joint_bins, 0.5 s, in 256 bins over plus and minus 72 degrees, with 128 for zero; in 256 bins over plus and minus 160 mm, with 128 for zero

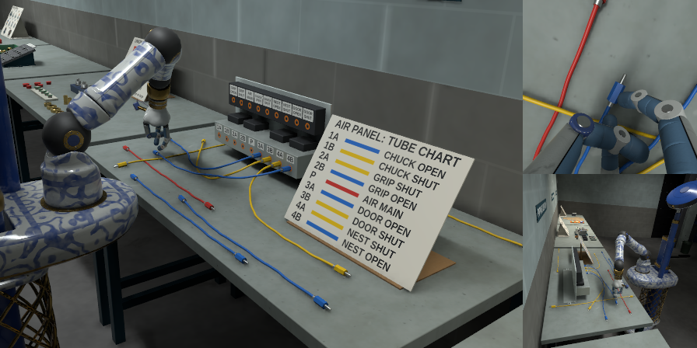R joints 0 52 57 96 -44 48 75, 450 363 45, 0 24 -97, 100 -8 -2, 29, tips 0 29 102, 17 9 146, -17 10 146. Torso joints 523. Base. Camera -276 -1269 609, 55 76 -36, 81 -58 2

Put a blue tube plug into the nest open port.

145 137 144 139 113 117 78 51 128 128 128 128 128 128 128 128 128 127 128 128 128
